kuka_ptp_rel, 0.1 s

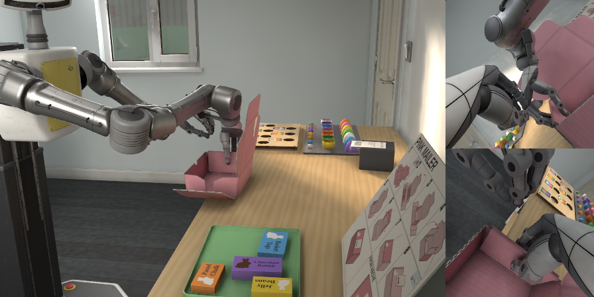R joints 69 21 -58 83 80 -72 -22, 653 82 891, 0 -14 -99, 1 99 -14, 10, tips 17 38 133, 25 64 134, 6 64 134, -11 63 131. L joints 34 38 -65 130 -38 -87 67, 576 113 977, 75 13 -65, -67 16 -73, 5, tips 17 -40 134, 25 -61 135, 6 -61 136, -11 -62 132. Torso joints 694. Base. Camera 924 -1342 1347, -19 94 -28, 98 19 -3

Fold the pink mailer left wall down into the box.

R: PTP_REL {A1 -0.14, A2 0.01, A3 -0.07, A4 0.19, A5 -0.15, A6 0.07, A7 0.13}
R: GRIP(5.4)
R: SET_thumb({thumb_x 0.0, thumb_y -9.1, thumb_z 2.0})
R: SET_index({index_x 0.0, index_y 6.0, index_z 2.0})
R: SET_middle({middle_x 0.8, middle_y 3.1, middle_z 1.0})
R: SET_ring({ring_x -0.1, ring_y 1.2, ring_z 0.0})
L: GRIP(5.3)
